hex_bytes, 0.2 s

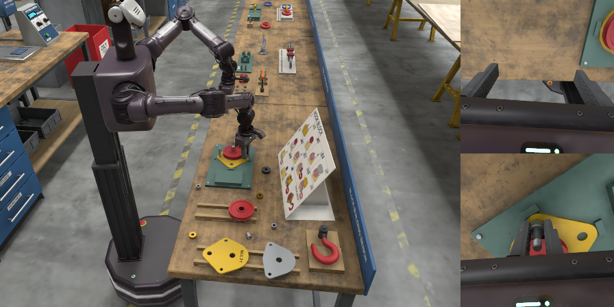R 61 1020 1354, 0 100 0, -54 0 -84, 18. L -17 892 1597, -1 100 0, -17 0 -99, 110. Base. Camera 1920, -1 60 80, 100 1 0

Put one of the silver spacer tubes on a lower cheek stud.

7FC80683F800800800B91800800800800800800000800800800
